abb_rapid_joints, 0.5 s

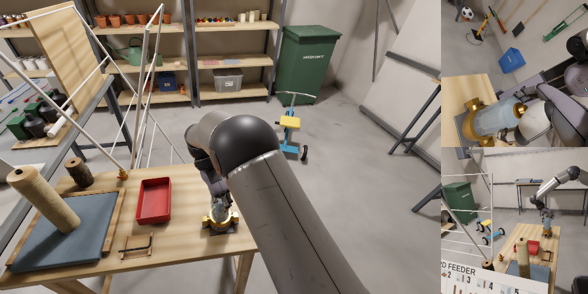R joints 125 -11 1 72 1 -89 172, 468 -119 143, -1 0 -100, -97 -25 1, 48, tips 7 9 104, 21 69 105, 6 70 105, -9 36 47. Torso joints 731. Base. Camera 132 -25 652, 73 -21 -66, -28 -96 0
MoveAbsJ [124.7,-10.5,0.9,72.4,1.0,-88.9,172.5], vmax, fine, tool0;
g_MoveTo 47.6;
Set_thumb [7.3,9.3,104.1];
Set_index [20.8,69.2,105.4];
Set_middle [6.1,69.9,105.4];
Set_ring [-8.7,36.0,47.0];
Set_torso [730.5];
Set_base [0.0,0.0,0.0];

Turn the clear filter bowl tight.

MoveAbsJ [124.8,-10.4,0.8,72.5,1.3,-88.8,173.0], vmax, fine, tool0;
g_MoveTo 52.6;
Set_thumb [7.4,6.4,104.2];
Set_index [20.8,72.8,105.6];
Set_middle [6.0,73.3,105.4];
Set_ring [-8.7,35.3,47.5];
Set_base [0.1,0.0,0.0];
